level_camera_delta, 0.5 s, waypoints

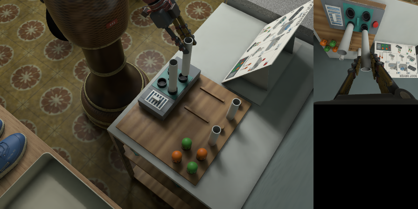R 82 785 659, 52 82 -24, 43 -1 90, 30. Camera 1067, -3 88 47, 100 3 0

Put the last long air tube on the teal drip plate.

R493521502499501501497
